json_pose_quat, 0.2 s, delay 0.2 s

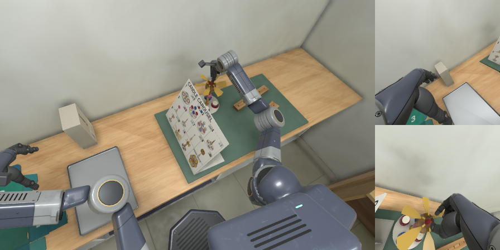R 616 -536 254, 0 0 -100, 79 -61 0, 11, tips 15 29 125, 15 65 126, 7 44 74, -10 40 66, -21 39 59. L 602 289 418, 2 -23 -97, -93 35 -10, 96, tips 15 12 123, 21 -106 124, 4 -106 125, -13 -107 122, -28 -104 102. Base. Camera 176 77 981, 36 -37 -86, -67 -75 4
{"right": {"position": [0.616, -0.536, 0.254], "rotation": [0.001, -0.899, -0.439, -0.001], "gripper": 0.011, "thumb": [0.015, 0.029, 0.125], "index": [0.015, 0.065, 0.126], "middle": [0.007, 0.044, 0.074], "ring": [-0.010, 0.040, 0.066], "little": [-0.021, 0.039, 0.059]}, "left": {"position": [0.602, 0.289, 0.418], "rotation": [0.056, 0.561, -0.820, 0.101], "gripper": 0.096, "thumb": [0.015, 0.012, 0.123], "index": [0.021, -0.106, 0.124], "middle": [0.004, -0.106, 0.125], "ring": [-0.013, -0.107, 0.122], "little": [-0.028, -0.104, 0.102]}, "base": [0.000, 0.000, 0.000]}

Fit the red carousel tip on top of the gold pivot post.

{"right": {"position": [0.611, -0.537, 0.277], "gripper": 0.029, "thumb": [0.015, 0.013, 0.125], "index": [0.015, 0.080, 0.126], "ring": [-0.010, 0.041, 0.066]}, "left": {"position": [0.601, 0.289, 0.418]}}
